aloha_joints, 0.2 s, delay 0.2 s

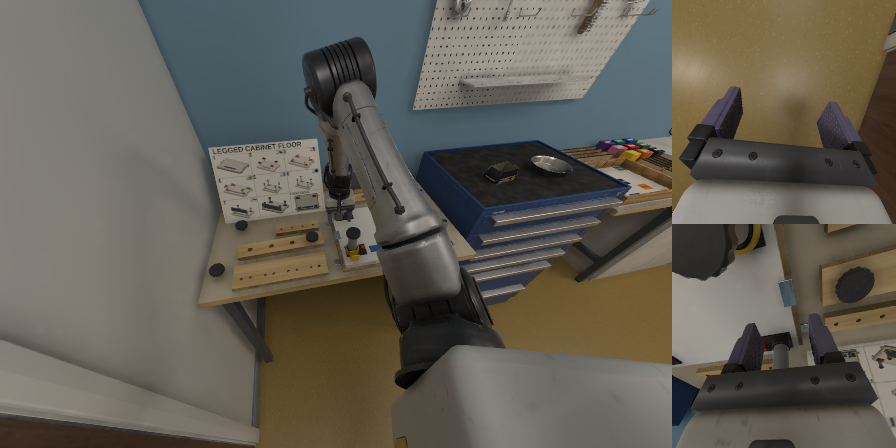R joints -34 138 -60 105 27 26 164, 208 -673 951, 0 0 -100, 97 25 0, 56. L joints 24 -11 138 48 6 9 140, 74 362 392, -31 44 -84, 93 31 -19, 94. Torso joints 338. Base. Head -85 44. Camera 167 -81 1491, 6 -72 -70, -100 -9 0
[0.419, -0.187, 2.408, 0.832, 0.101, 0.154, 2.436, 1.00, -0.596, 2.414, -1.039, 1.837, 0.478, 0.458, 2.856, 0.60, 0.338, 0.000, 0.000, 0.000, -1.482, 0.768]

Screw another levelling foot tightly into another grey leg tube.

[0.418, -0.189, 2.406, 0.832, 0.102, 0.155, 2.438, 1.00, -0.596, 2.414, -1.040, 1.836, 0.477, 0.460, 2.856, 0.60, 0.338, 0.025, -0.085, 0.210, -1.480, 0.769]
